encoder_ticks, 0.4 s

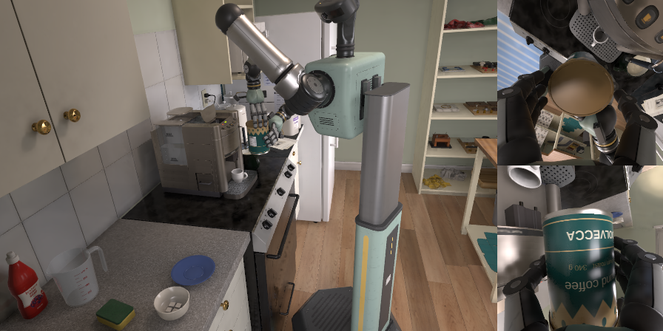R joints 91 43 -121 123 2 1 -18, 440 70 261, 11 91 -41, -99 11 0, 92, tips 0 -55 145, 23 54 147, 0 55 146, -23 53 147. L joints 140 17 -126 119 -52 33 -27, 440 77 350, -1 1 -100, 82 -57 -1, 109, tips 0 64 145, 23 -62 147, 0 -62 147, -23 -61 147. Torso joints 927. Base. Camera -551 1174 790, 64 -65 -41, -74 -67 -9
3081,2541,669,3443,2067,2055,1845,92,0,-55,145,23,54,147,0,55,146,-23,53,147,3641,2243,613,3401,1459,2428,1741,109,0,64,145,23,-62,147,0,-62,147,-23,-61,147,927,0,0,2048

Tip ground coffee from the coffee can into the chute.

3081,2542,669,3443,2067,2056,1846,77,0,-17,140,23,31,146,0,32,146,-23,29,146,3655,2250,620,3394,1453,2449,1731,108,0,64,145,23,-61,147,0,-62,147,-23,-62,147,927,0,0,2048
